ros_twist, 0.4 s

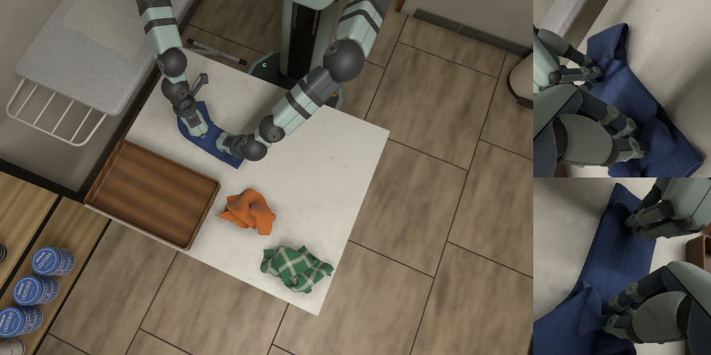R 543 -112 31, -20 -28 -94, 54 77 -34, 0, tips 12 34 105, 20 45 106, 5 47 105, -8 35 50. L 564 6 18, 0 0 -100, 12 99 0, 0, tips 13 -31 106, 20 -42 106, 7 -42 107, -9 -36 47. Base. Camera 864 267 1065, -24 -12 -96, -41 91 -1

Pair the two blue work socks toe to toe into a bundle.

right_twist: {linear: {x: -0.007, y: -0.010, z: 0.004}, angular: {x: 0.00, y: 0.00, z: 0.00}}
right_gripper: {position: 0.021}
right_thumb: {thumb_x: 0.000, thumb_y: -0.014, thumb_z: -0.002}
right_index: {index_x: -0.001, index_y: 0.012, index_z: -0.002}
right_middle: {middle_x: 0.000, middle_y: 0.009, middle_z: -0.001}
right_ring: {ring_x: 0.000, ring_y: -0.005, ring_z: 0.011}
left_twist: {linear: {x: 0.000, y: 0.000, z: 0.000}, angular: {x: 0.00, y: 0.00, z: 0.00}}
left_gripper: {position: 0.000}
left_thumb: {thumb_x: 0.000, thumb_y: 0.000, thumb_z: 0.000}
left_index: {index_x: 0.000, index_y: 0.000, index_z: 0.000}
left_middle: {middle_x: 0.000, middle_y: 0.000, middle_z: 0.000}
left_ring: {ring_x: 0.000, ring_y: 0.000, ring_z: 0.000}
cmd_vel: {linear: {x: 0.000, y: 0.000}, angular: {z: 0.000}}
